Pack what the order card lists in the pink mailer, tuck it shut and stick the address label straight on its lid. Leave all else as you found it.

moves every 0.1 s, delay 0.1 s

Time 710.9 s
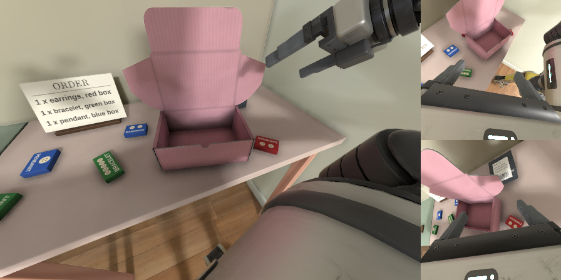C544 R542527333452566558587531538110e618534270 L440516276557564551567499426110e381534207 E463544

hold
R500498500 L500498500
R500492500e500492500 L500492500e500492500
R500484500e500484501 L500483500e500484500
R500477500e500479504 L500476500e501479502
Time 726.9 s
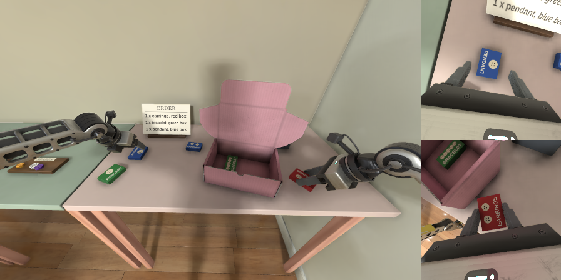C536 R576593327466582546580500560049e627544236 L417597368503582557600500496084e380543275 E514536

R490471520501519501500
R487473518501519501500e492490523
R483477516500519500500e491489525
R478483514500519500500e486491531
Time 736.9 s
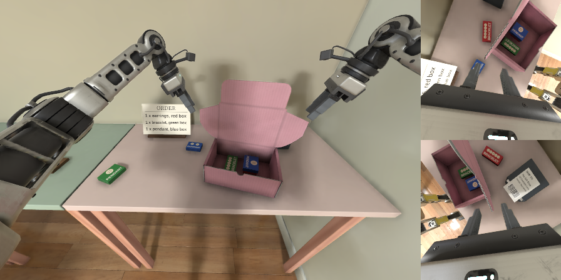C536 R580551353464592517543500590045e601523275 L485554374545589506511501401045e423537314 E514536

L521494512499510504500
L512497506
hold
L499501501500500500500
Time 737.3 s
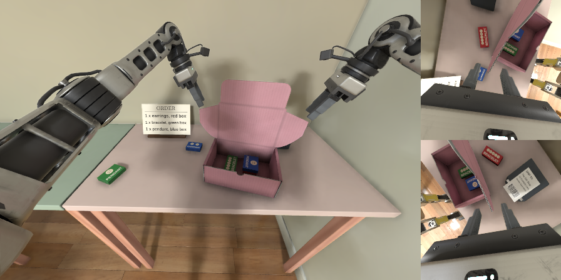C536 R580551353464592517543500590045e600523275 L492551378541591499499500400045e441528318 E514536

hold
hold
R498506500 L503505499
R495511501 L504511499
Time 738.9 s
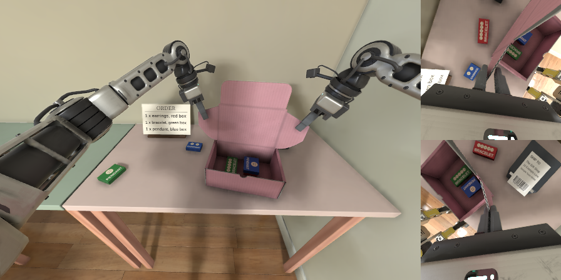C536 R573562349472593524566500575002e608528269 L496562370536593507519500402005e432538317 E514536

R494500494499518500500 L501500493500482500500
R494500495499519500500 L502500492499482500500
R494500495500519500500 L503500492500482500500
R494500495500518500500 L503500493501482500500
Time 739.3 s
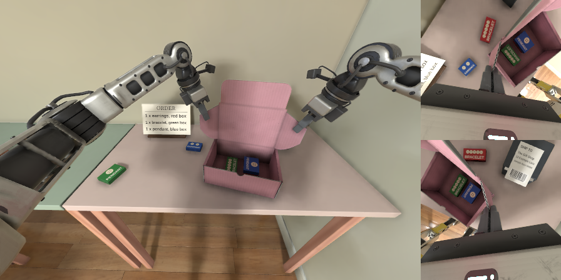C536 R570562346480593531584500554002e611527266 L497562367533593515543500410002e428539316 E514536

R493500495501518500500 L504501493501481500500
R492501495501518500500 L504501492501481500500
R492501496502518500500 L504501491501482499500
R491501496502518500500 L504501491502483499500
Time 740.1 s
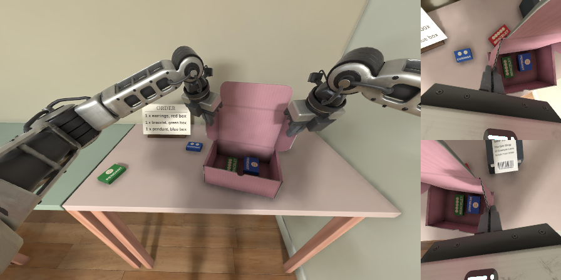C536 R563563342501589545600497505002e611525265 L501563360523589539583503444002e425541315 E514536

R491506493509515500500 L504506489508485496500
R491508492510514499500 L504507489509486495500
R492510491512512499500e498501502 L503509488511489494500
R492511490514510499500 L502511487513491494500
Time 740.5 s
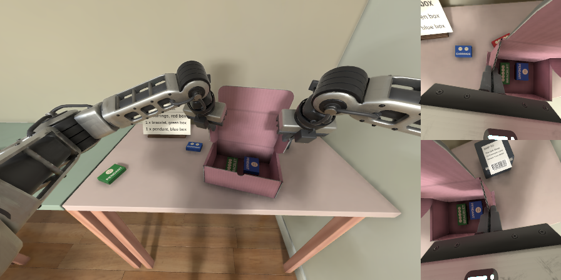C536 R559566339513582557598497482002e611525265 L502566355519582555593502464002e425543314 E514536

R493513489515507498500 L500513487514493494500
R494514489515504497500 L500514488514496494500
R496514490515502496500 L499514490514498495500
R497514492514501496500 L498514491514500496500
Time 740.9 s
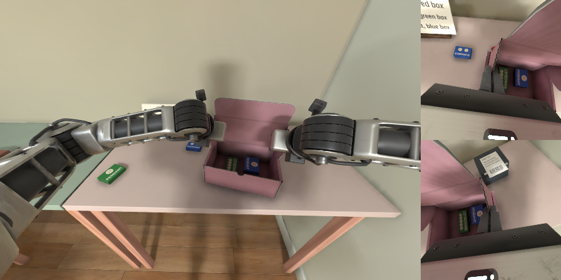C536 R557571334521565573596500473002e611528265 L502571350520565573596500473002e421550312 E514536

R498513493512500497500 L498513492512500497500
R498511495509500497500 L499511494509500497500
R499507497505500498500 L500507497505500499500
L500504499501501500500
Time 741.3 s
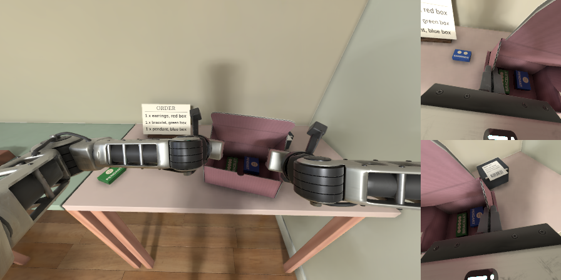C536 R556575331524551583596500472002e611534266 L501575347523550583596500473002e418556309 E514536

hold
hold
L501501500499500500514
hold
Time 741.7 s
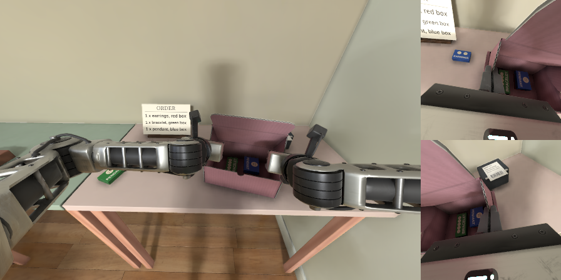C536 R556576331524550583596500472002e611535266 L501575347523550583596500473002e417557309 E514536

hold
hold
L499499500
L497496494499502501500
L496490487497503501500
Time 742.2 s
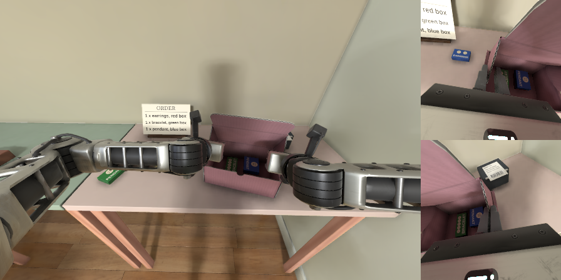C536 R556575331524550583596500473002e611535266 L502576346523550583596500473016e418557309 E514536

L496479480496504501500
L497469475495505502500
L501459475495506502500e506474508
L505452478495506502500e512469511
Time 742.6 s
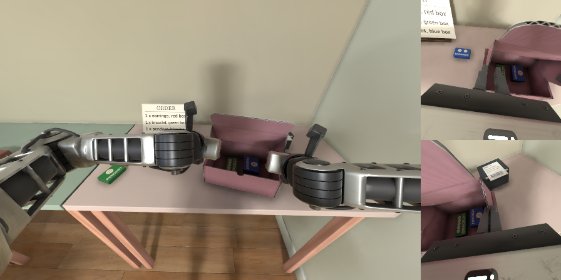C536 R556575331524550583596500473002e611535266 L500567338527555579594500467016e416552309 E514536

L506449479495506502500e516466511
L506449479496505503500
L507449479495505503500e510441503
L510450481494505502540e504430495
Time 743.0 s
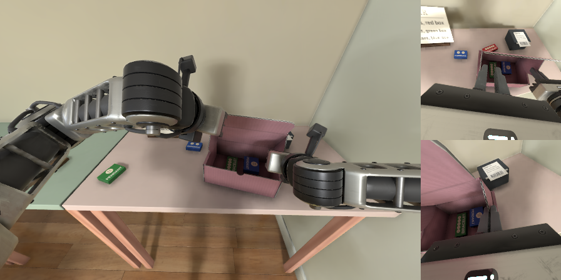C536 R556575331524550583596500473002e611535266 L502545329532561573591501459016e422538314 E514536

L516454486492503502500e511437492
L525463493490500504500e524447493
L532487508490495504500e533466498
L535513522490492504500e538489504
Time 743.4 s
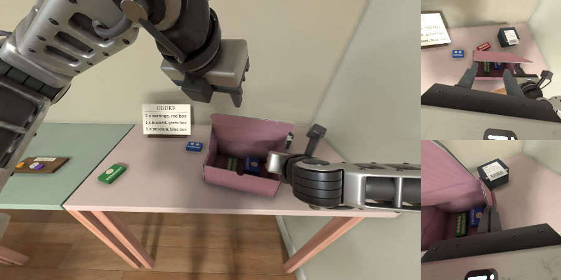C536 R556576331524550583596500472002e611535266 L509526323532570564590500456056e428511312 E514536

L534529530491490504500
L530534529493489503500
L521533516495492502500
L511529500497495501500
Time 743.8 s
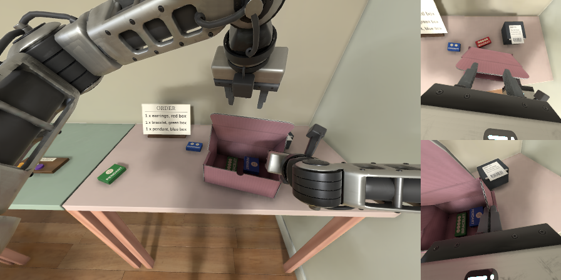C536 R556576331524550583596500472002e611535266 L523535333519580557595500469056e444510314 E514536

L501523487
L496519481499499500500
L494519480
L495520482
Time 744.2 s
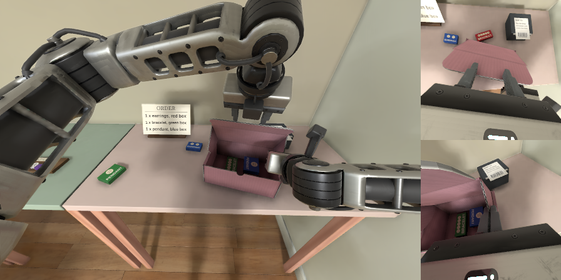C536 R556576331524550583596500473002e611535266 L525545329515582556596500473056e448513315 E514536

L496518486
L497515490
L498510494
hold
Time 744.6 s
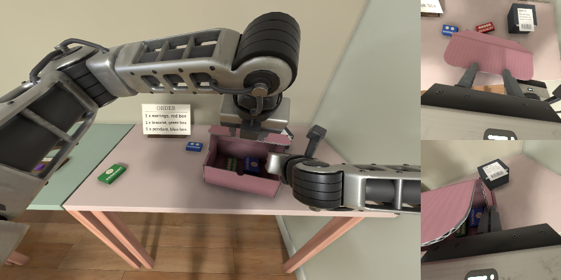C536 R556576331524550584596500473002e611535266 L524551323516582555596500474056e448516316 E514536

hold
hold
L499502500
L499503499
L499504498
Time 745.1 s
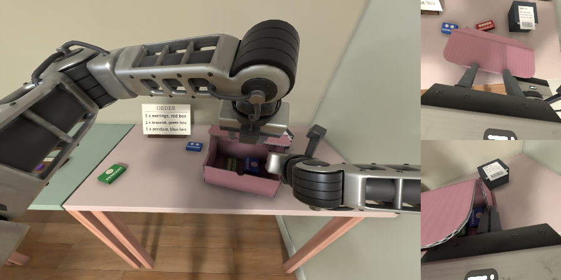C536 R556576331524550583596500473002e611535266 L523552322516582555596500473056e447516316 E514536

R500501501499500500514 L499504497
L499503498
hold
hold
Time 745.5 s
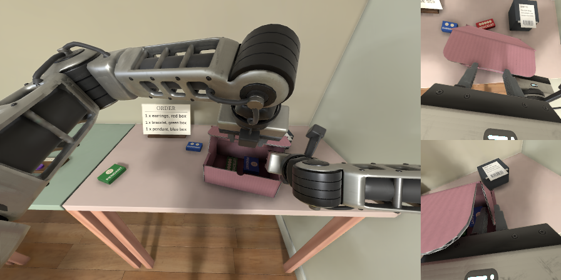C536 R556576331524550583596500473016e611535266 L523553321515582555596500473056e448517316 E514536

R500499499
R499496493498499501500
R498492487497497501500
R500489483495493501500e512488484
R504488481493490501500e519485474 L500502501
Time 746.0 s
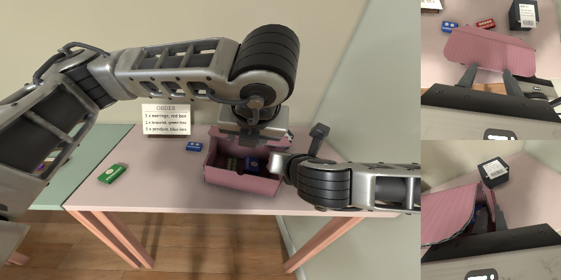C536 R555574328522552582597500475016e612534265 L523553321515582555596500473056e448517316 E514536

R512490486491488501500e523487464 L499504499
R517494494490487501500e524490459 L499506496
R518495501490486502500 L498509494
R517493508490485504500 L498511493500499500500
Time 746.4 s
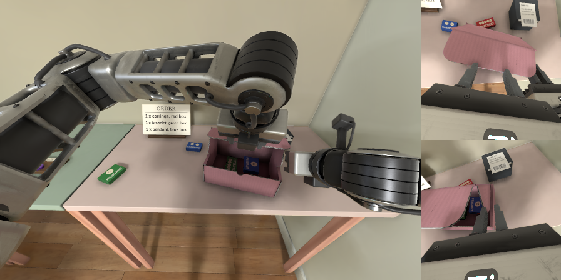C536 R560570323507563578600499491016e621529251 L523555320515582555596500473056e447517316 E514536

R515490518491485506500 L498512492
R511489527493486508500 L498512492
R506489532493487509500 L498513493
R500490533492487509500 L498513493
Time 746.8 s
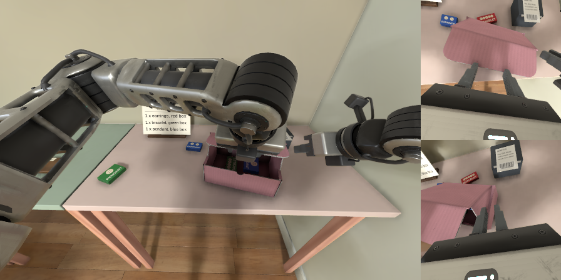C536 R566566330486572568599508512016e625527241 L522559317515582555597500474056e448519317 E514536

R485493530491488509500 L498510494
R471497527490490509540e481496537 L499508496
R461499526490491509540e475496542 L499505498
R458500527489492509540
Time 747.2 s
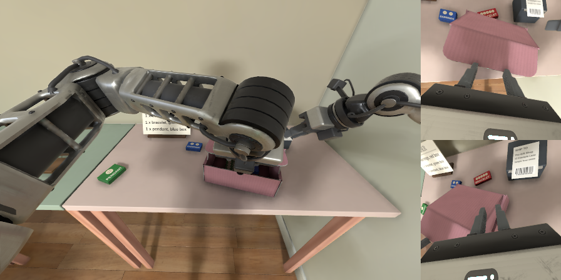C536 R560563343465577554593524527037e619525253 L521563314515582555597500474056e449521317 E514536

R461504529488493509540 L500500500
R466509531488493509536
R470521528489493508500
R473531523491494507500
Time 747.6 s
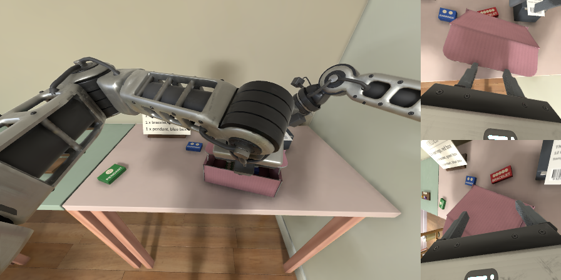C536 R544565355449579535585541532104e605528272 L521564314515582555597500474056e449521317 E514536

R479531518493496506500
R486524513495498504500
R493513507498499502500
hold
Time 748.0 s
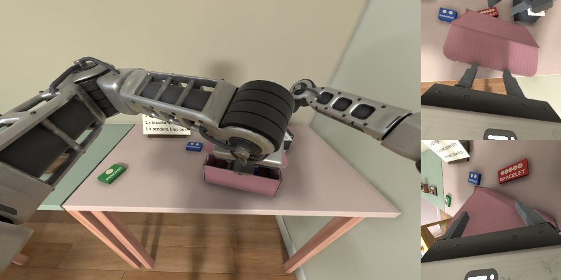C536 R534576363440577522579553532104e590536283 L521564314515582555597500474056e449521317 E514536

hold
hold
hold
hold
R500508500
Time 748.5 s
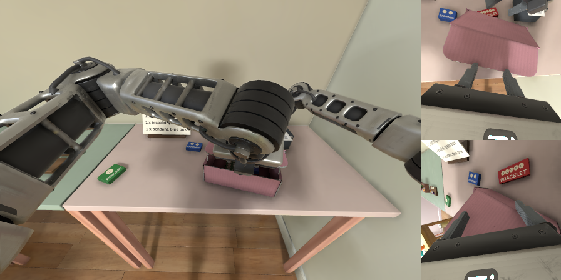C536 R533578363439577522578553532104e589537283 L521564314515582555597500474056e449521317 E514536

R500515500 L500502500501500500500
R500518497 L500506501507500499500
R499515494500501500500 L500511502514500497500e506494499
R499510495 L501517503516501496500e508490498
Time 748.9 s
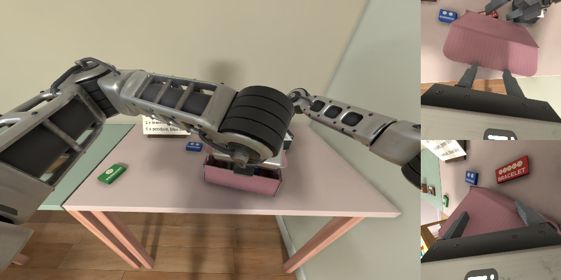C536 R533582363439577522578553532104e590539283 L521565314516579559597500474056e450521317 E514536

L501520505514500496500e510496499
L502521508509500497500
L503520511504500499500
L504520514502499500500
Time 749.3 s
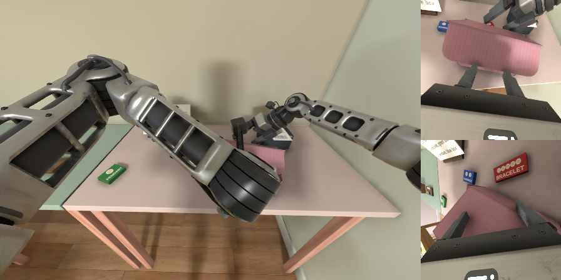C536 R533584362440577523579552532104e591540282 L521572315520566573596500473056e453520317 E514536

L504521517
L505520520501500500500
R499502498500500500500 L505518521502500499500
L505514519
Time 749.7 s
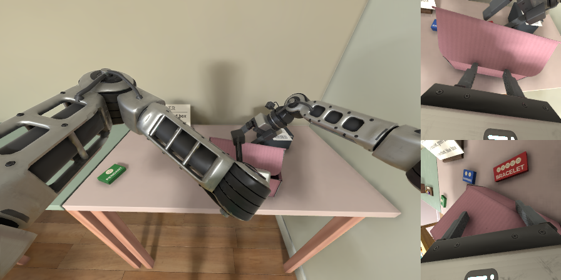C536 R533585362440577523579552532104e591540282 L523581322520564574596500473056e453525318 E514536

L504511517
R499502499500500500500 L503509513501500500500
R499503499501500500500 L502506508
R499506499503500499500 L501500502501500500500
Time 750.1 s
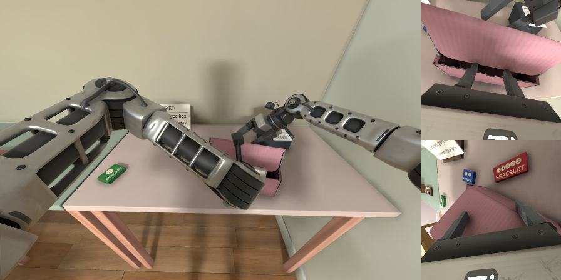C536 R533585362440577524579552533104e592540282 L525586329521562575596500473056e452529318 E514536

R500508499506500498500 L500495499
R500509499507500497500
R500509499506499497500 L499498499
R499508500505499498500 L499500499
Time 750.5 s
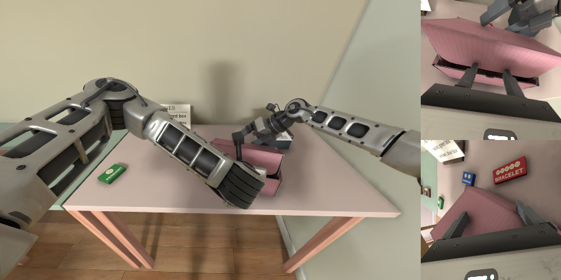C536 R533587362442575530580548536104e595541280 L525585329521562576596500473056e452528318 E514536

R500508500505499498500 L499500498
R500507500504499498500 L500500498
R500506499503499498500 L500500498
Le503497499
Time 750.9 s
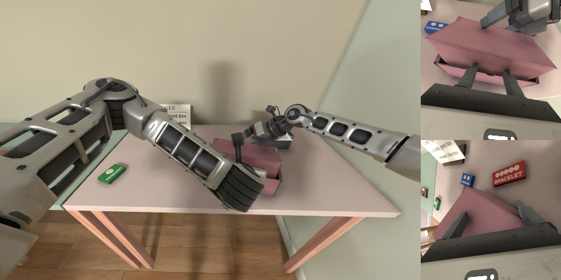C536 R533588363442573536580544540104e597542279 L524585327521562576596500473056e453528318 E514536

hold
R500504500
hold
hold
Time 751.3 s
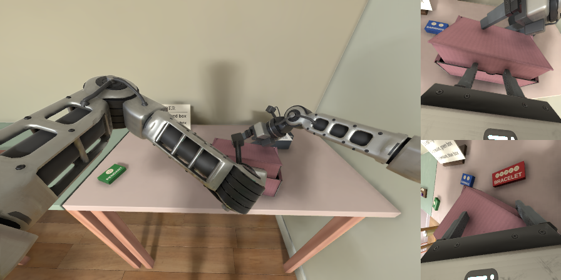C536 R533588363442573537581543540104e597543278 L524585327521562576596500473056e453527318 E514536

L500491499497500501504
L499480497493500502500
R500504499500500498500 L499471497489500503496
R501502499 L500468500486500504500
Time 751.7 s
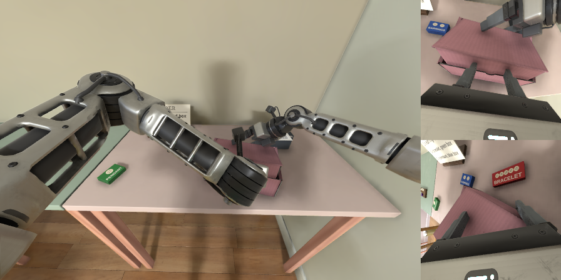C536 R533589363442573536581543541104e597543278 L524581326520566573596500473060e451525318 E514536

R505492500 L504477514486500504500
R510480502500500500460 L508492527488500503500
R515470504499503505460 L508507527492500502500
R519470502498506510460 L505516517496500501500
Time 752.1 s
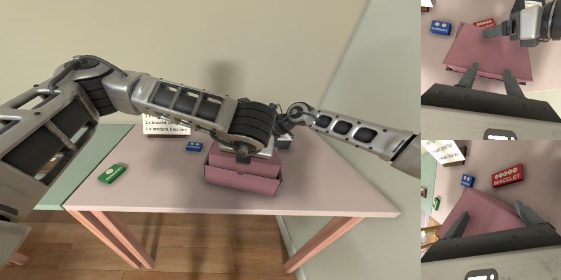C536 R535585363443574537581543540086e598541278 L526572332516579559596500473056e447520317 E514536

R517479500498508514466 L502523505498501500500
R514491499498508515500 L499527497e500512502
R512497499498509516500 L498528495500500500500e503510501
R513498499498510517500 L499526497
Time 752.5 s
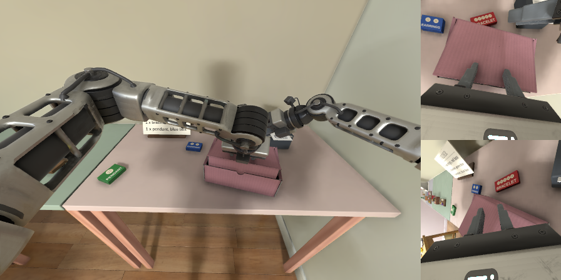C536 R542576363435564541576558530030e604542273 L527581335516582555596500473056e448525318 E514536

R516499499498509517500 L500519498
R517498501498509516500 L500511499
R518499501498509516500
R519499502498509517500 L500502500
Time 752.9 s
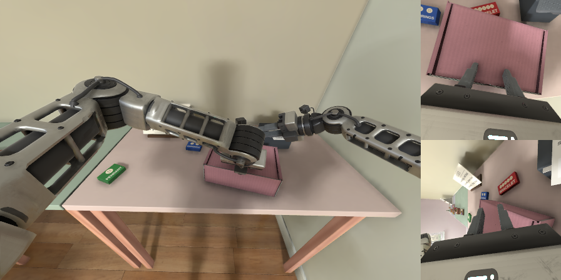C536 R549575363427548549563576518030e609548267 L527588335516582556596500473056e449528318 E514536

R522502502498510517500 L500495500
R523504503498510516500 L498487502499501500460
R525507502498509516500 L492482512500505500500
R526511503498509516500 L484483522500509501500
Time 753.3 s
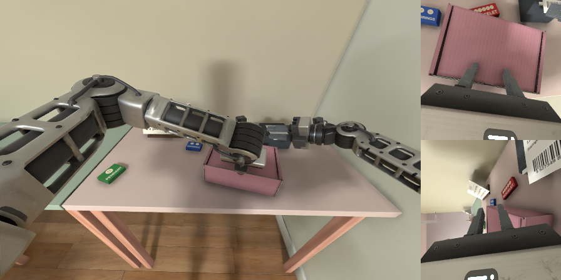C536 R558575364425531559544590508030e612556260 L526585335516582555596500472051e448527318 E514536

R527517503498509516500 L480487528499511501500
R528520503498509516500 L480490529499512500500
R530523503498509516500 L480491529499513500500
R530524503498509516500 L479491529499513500500
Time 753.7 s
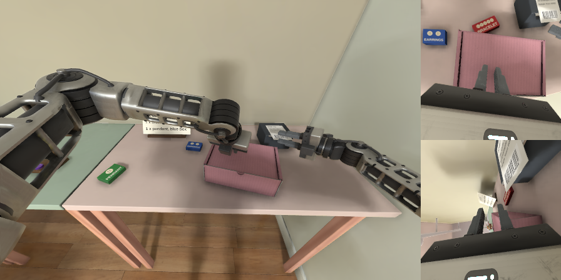C536 R570582365428515568522598501030e611566256 L519580345523583551591500458016e434525317 E514536

R524521502498508514500 L479491529499512500500e475498493
R518516502498506510500 L480492527499512501500e478498493
R510508501499503505500 L483493523500510501500e485500495
R504503501 L487495517500508500500e489501496
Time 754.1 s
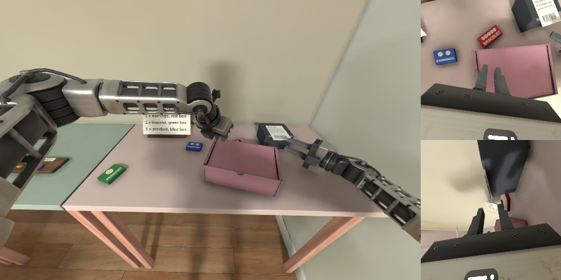C536 R580591366434504575501600497030e607573254 L510576358532584545581500442016e423525314 E514536

L493498509
R499500500 L498499503
hold
hold
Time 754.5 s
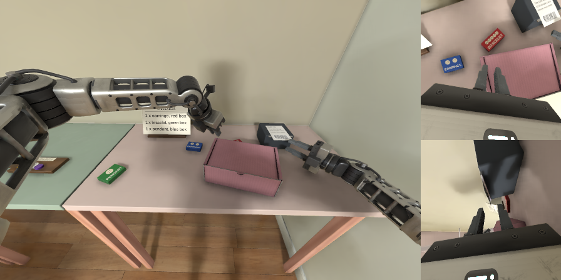C536 R581591366435503576500600496030e606574255 L506575362535584542577500436016e420525313 E514536

R500500505
R500500511
R500499517
R501499520
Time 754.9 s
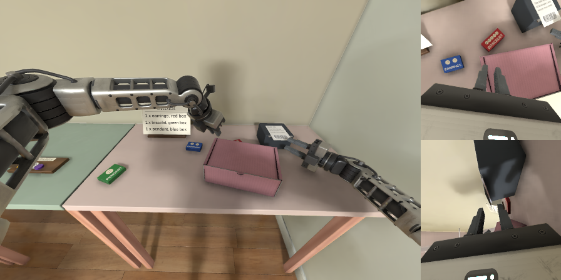C536 R581591369435503576500600496030e605573257 L506575362535584542577500436016e420525313 E514536

R501498518
R500499513
R500500507500500500500
R500500502
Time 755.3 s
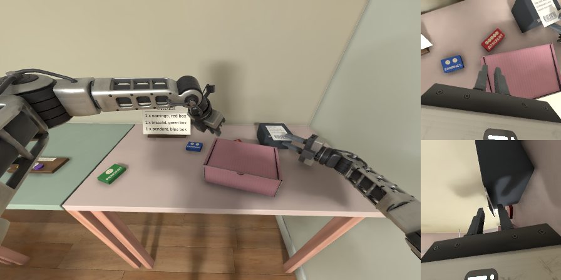C536 R582591376435503576500600496030e598570267 L506575362535584542577500436016e420525313 E514536

hold
R501500500500500500470
hold
hold
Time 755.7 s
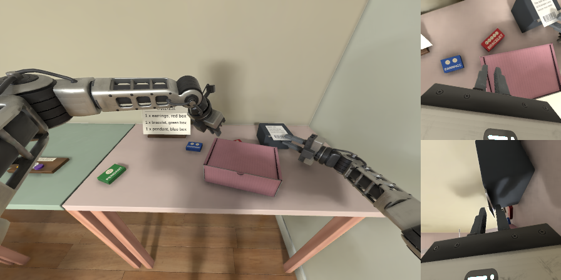C536 R582591376435503576500600496006e597569268 L506575362535584542577500436016e420525313 E514536

hold
hold
hold
R499491498
R499481496
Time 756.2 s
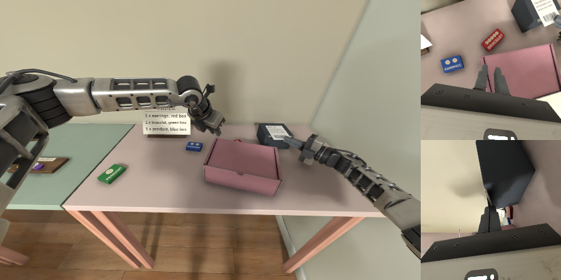C536 R582590376435503576500600496000e597569268 L506575362535584542577500436016e420525313 E514536

R498469494500500500500
R497463493500501500500
R485472490500504500500
R472485485500507500500
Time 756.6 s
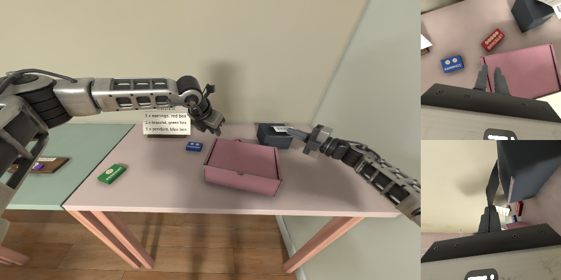C536 R580577374436503577500600496000e605567261 L506575362535584542577500436016e420525313 E514536

R465491478500508500500
R464488471501507500500
R464487468501506501500
R465487467500506501500
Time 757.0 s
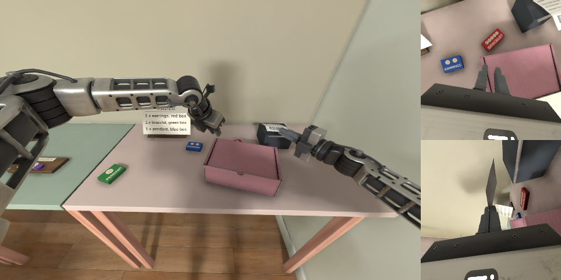C536 R566573363445503584500600496000e614568249 L506575362535584542577500436016e420525313 E514536

R465488467500505500500
R464488467500505500500
R463492468500505500500e505490498
R462496468500505500500
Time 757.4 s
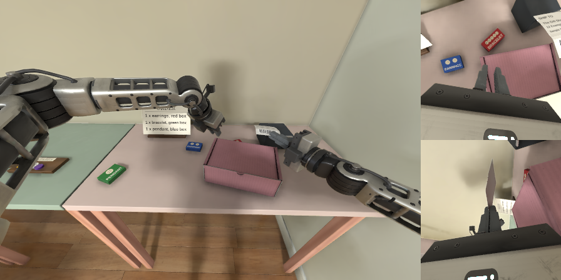C536 R551568349452503588499600496000e620562243 L506575362535584542577500436016e420525313 E514536

R462504470500503500500
R461511474
R466514480
R474513486
